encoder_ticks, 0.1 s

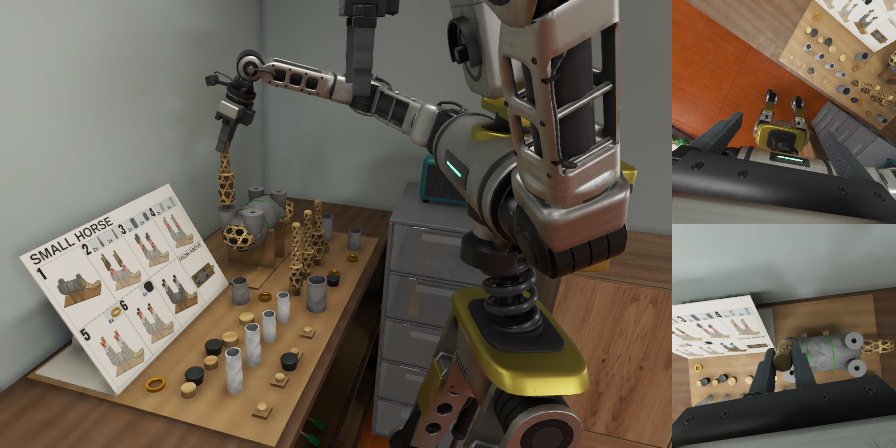R joints 104 64 -91 74 -96 82 22, 549 -472 358, 37 -8 -93, -22 -98 0, 21. L joints 155 22 -101 91 -30 104 -109, 274 56 582, 0 0 -100, 0 -100 0, 110. Torso joints 465. Base. Camera 333 674 648, -6 -92 -40, -100 5 3
3235,2780,1010,2885,961,2985,2296,21,3808,2293,904,3078,1710,3229,808,110,465,0,0,2048

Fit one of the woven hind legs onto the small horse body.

3228,2782,1008,2891,959,2979,2299,17,3808,2293,904,3078,1710,3229,808,110,465,0,0,2048
